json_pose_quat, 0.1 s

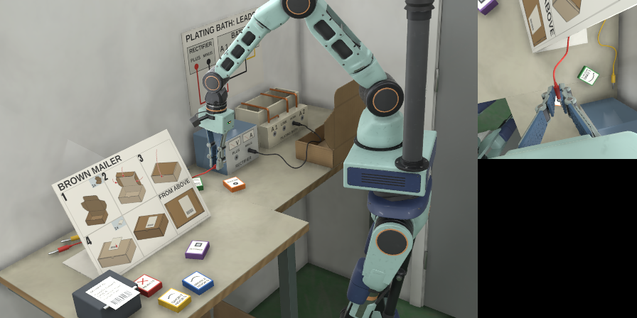R 523 88 136, 11 -3 -99, 97 -23 11, 12. Base. Camera -263 1684 993, 37 -82 -43, -93 -37 -8
{"arm": {"position": [0.523, 0.088, 0.136], "rotation": [0.044, 0.783, 0.619, 0.035], "gripper": 0.012}, "base": [0.000, 0.000, 0.000]}

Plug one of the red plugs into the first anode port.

{"arm": {"position": [0.474, 0.089, 0.114], "rotation": [0.035, 0.764, 0.643, 0.042], "gripper": 0.000}}
